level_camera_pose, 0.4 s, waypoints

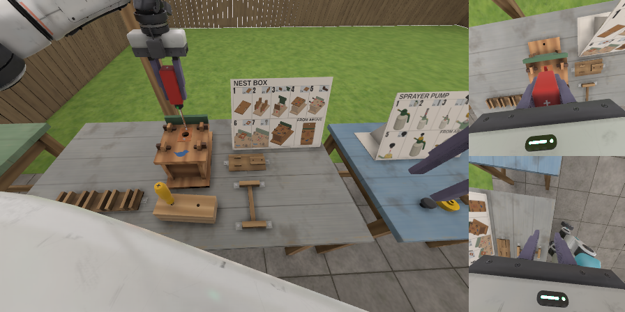R 340 237 133, 0 100 0, 2 0 -100, 40. L -190 274 470, -1 100 0, 100 1 4, 42. Base. Head 17 52. Camera 564, 0 78 62, 100 0 0
R585559283500600500502500400040 L453569368499600500600501504042 B500500500 E500500

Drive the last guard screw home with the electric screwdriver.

L452570368500600499600500504032
